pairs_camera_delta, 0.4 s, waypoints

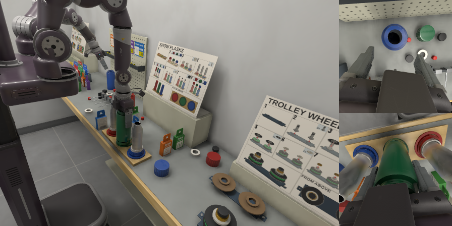R -215 39 876, -9 88 46, -66 -40 63, 70. L -516 -374 1476, 26 76 59, 45 45 -77, 88. Base. Camera 598, 10 -88 -46

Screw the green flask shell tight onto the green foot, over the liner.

R: position x=+3 y=-1 z=+3 rotation rx=+1.4 ry=+0.9 rz=-1.3 grip=-14 | L: position x=-1 y=+0 z=+0 | base forward=+0 left=+0 turn_left=+0.0
